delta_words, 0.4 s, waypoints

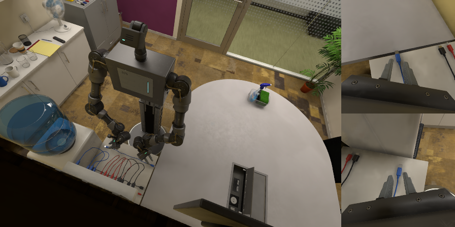R -362 1330 467, -64 76 -8, -12 0 99, 27. L -25 1330 346, 45 76 -47, -71 0 -70, 27. Base. Camera 2128, 9 85 52, 99 -11 0

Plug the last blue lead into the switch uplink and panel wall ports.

R left 12 up 2 away 3 cw 23 tipright 3 L right 11 up 2 near 4 tipaway 2 ccw 22 tipleft 2 B500500500
